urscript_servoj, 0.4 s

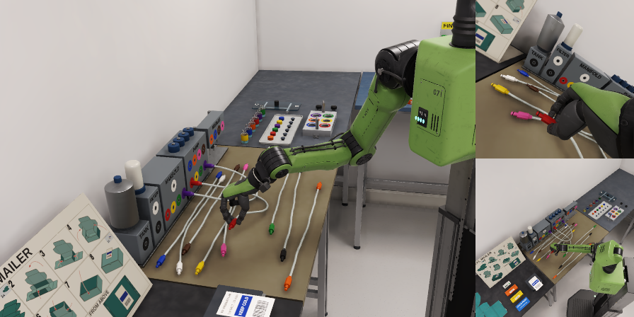R joints -7 32 112 -75 56, 451 -371 932, 10 -2 -99, 74 -67 9, 8, tips 15 34 124, 23 59 125, 7 56 125, -10 42 56. Torso joints 829. Base. Camera 860 802 1720, -31 -85 -43, -93 37 -6
servoj([-0.1176, 0.5596, 1.9552, -1.3067, 0.9756])
rq_move(234)
set_thumb([0.015, 0.034, 0.124])
set_index([0.023, 0.059, 0.125])
set_middle([0.007, 0.056, 0.125])
set_ring([-0.010, 0.042, 0.056])
set_torso([0.829])
set_base([0.000, 0.000, 0.0000])

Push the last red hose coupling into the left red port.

servoj([-0.1218, 0.5620, 1.9620, -1.3089, 0.9785])
rq_move(255)
set_thumb([0.018, 0.055, 0.117])
set_index([0.022, 0.049, 0.121])
set_middle([0.005, 0.045, 0.121])
set_base([0.064, -0.006, -0.1780])
